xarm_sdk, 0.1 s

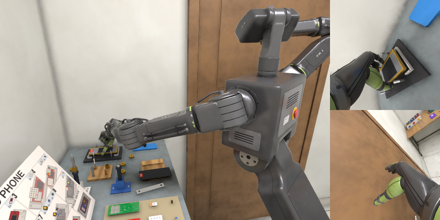R 217 -384 585, 82 -55 -15, -57 -80 -20, 96, tips 15 -12 123, 21 106 124, 4 106 125, -13 107 122, -28 104 102. L 707 313 39, 29 43 -85, -82 57 0, 44, tips 15 -7 125, 15 -87 125, 6 -45 63, -10 -43 56, -22 -42 51. Base. Camera -229 715 578, 69 -65 -32, -69 -73 -2
right.set_servo_cartesian([217.2, -383.7, 585.1, -125.7, -75.5, -89.1])
right.set_gripper_position(850)
right.move_thumb(14.9, -12.0, 123.1)
right.move_index(21.1, 105.6, 124.2)
right.move_middle(3.9, 106.3, 125.3)
right.move_ring(-12.5, 106.7, 121.6)
right.move_little(-28.1, 104.4, 102.2)
left.set_servo_cartesian([706.9, 313.0, 38.6, 179.9, 31.3, -124.6])
left.set_gripper_position(391)
left.move_thumb(14.8, -7.0, 124.7)
left.move_index(15.3, -87.1, 125.5)
left.move_middle(6.2, -45.3, 62.8)
left.move_ring(-9.9, -43.4, 55.7)
left.move_little(-21.9, -41.8, 51.0)
base.move(0.0, 0.0, 0.0)

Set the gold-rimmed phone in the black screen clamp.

right.set_servo_cartesian([217.1, -383.6, 585.1, -125.4, -75.5, -89.4])
left.set_servo_cartesian([706.6, 312.5, 31.2, 180.0, 31.3, -124.4])
left.set_gripper_position(258)
left.move_thumb(16.0, -29.0, 122.6)
left.move_index(16.4, -64.3, 123.5)
left.move_middle(6.2, -44.5, 62.6)
left.move_ring(-10.0, -43.6, 55.4)
left.move_little(-21.2, -41.1, 51.1)
